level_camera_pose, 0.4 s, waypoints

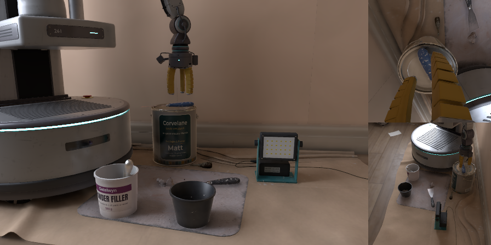R -13 128 1127, 0 100 0, -14 0 -99, 57. Camera 402, 0 21 98, 100 1 0
R497532532500600500486500401057

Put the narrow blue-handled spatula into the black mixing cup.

R497544532500600500486500401056
